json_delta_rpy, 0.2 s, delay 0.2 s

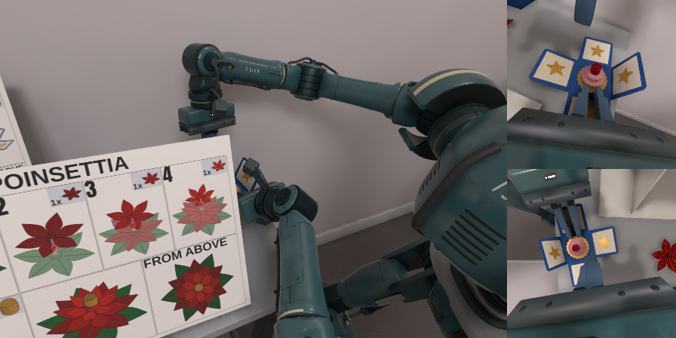R 515 -205 98, -12 27 -96, 78 62 7, 0. L 449 -171 16, 47 -63 -61, -80 -60 0, 13. Base. Camera 456 326 539, -5 -75 -65, -100 -1 10

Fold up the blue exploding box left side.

{"right": {"position": {"x": 20.7, "y": 22.9, "z": -4.5}, "rotation": {"roll": -5.4, "pitch": 0.5, "yaw": -0.6}, "grip": 0.03}}
